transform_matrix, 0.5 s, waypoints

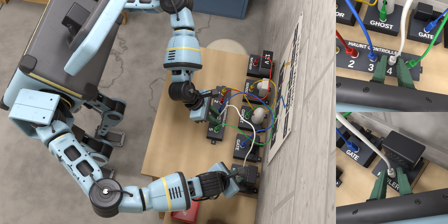R 718 -241 49, 45 46 -76, 72 -70 0, 22. L 608 -36 47, 64 1 -77, 1 -100 0, 22. Base. Camera 600 -683 1412, -11 42 -90, 97 23 -2
right matrix: 0.534 0.716 0.450 0.718 0.546 -0.698 0.463 -0.241 0.646 -0.002 -0.763 0.049; gripper: 0.022
left matrix: 0.767 0.009 0.642 0.608 0.004 -1.000 0.009 -0.036 0.642 -0.005 -0.767 0.047; gripper: 0.022
base: 0.000 0.000 0.000

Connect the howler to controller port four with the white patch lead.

right matrix: 0.533 0.715 0.452 0.707 0.546 -0.699 0.462 -0.253 0.646 0.001 -0.763 0.068; gripper: 0.019
left matrix: 0.767 0.008 0.642 0.594 0.005 -1.000 0.007 -0.037 0.642 -0.002 -0.767 0.066; gripper: 0.019
